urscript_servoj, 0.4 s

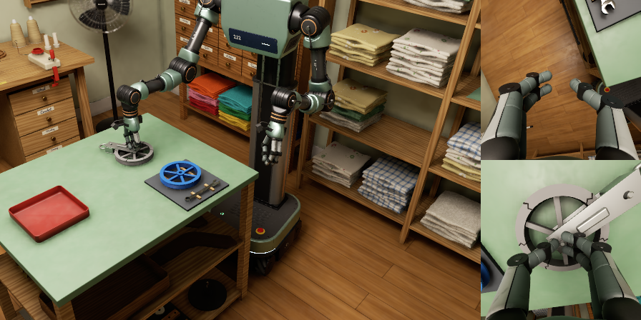R joints 28 6 68 5 -95 108, 563 -291 52, 0 -1 -100, -35 -94 0, 3, tips 0 -11 145, 12 9 146, -12 9 146. L joints -8 12 125 10 -95 60, 441 272 137, 37 0 -93, -56 -80 -23, 27, tips 0 23 145, 12 -22 147, -12 -22 147. Torso joints 786. Base. Camera 1717 908 1087, -71 -42 -56, -53 85 4
servoj([0.4811, 0.1119, 1.1816, 0.0938, -1.6597, 1.8837]) # right
rq_move(250) # right
set_thumb([0.000, -0.011, 0.145]) # right
set_index([0.012, 0.009, 0.146]) # right
set_middle([-0.012, 0.009, 0.146]) # right
servoj([-0.1345, 0.2070, 2.1802, 0.1788, -1.6498, 1.0447]) # left
rq_move(200) # left
set_thumb([0.000, 0.023, 0.145]) # left
set_index([0.012, -0.022, 0.147]) # left
set_middle([-0.012, -0.022, 0.147]) # left
set_torso([0.786])
set_base([0.000, 0.000, 0.0000])

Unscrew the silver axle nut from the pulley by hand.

servoj([0.4682, 0.1153, 1.2016, 0.0995, -1.6667, 0.9395]) # right
rq_move(255) # right
set_thumb([0.000, -0.007, 0.144]) # right
set_index([0.012, 0.004, 0.145]) # right
set_middle([-0.012, 0.006, 0.145]) # right
servoj([-0.1351, 0.2076, 2.1812, 0.1793, -1.6496, 1.0452]) # left
rq_move(199) # left
set_index([0.012, -0.022, 0.146]) # left
set_middle([-0.012, -0.022, 0.146]) # left
